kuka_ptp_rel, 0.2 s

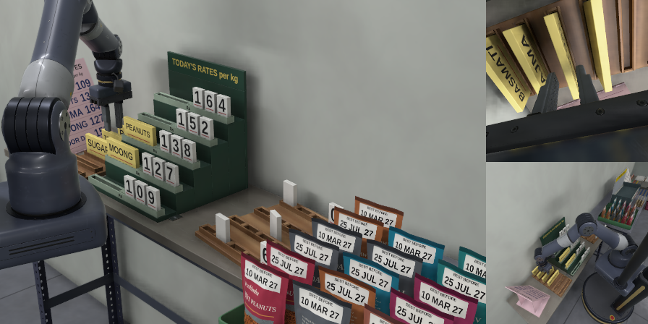R joints -60 57 62 1 60 132, 348 496 100, 0 1 -100, -95 -30 0, 27. Torso joints 498. Base. Camera -165 -1448 762, 40 84 -37, 90 -43 -2

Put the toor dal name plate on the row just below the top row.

PTP_REL {A1 -0.14, A2 0.57, A3 0.08, A4 0.00, A5 -0.64, A6 0.13}
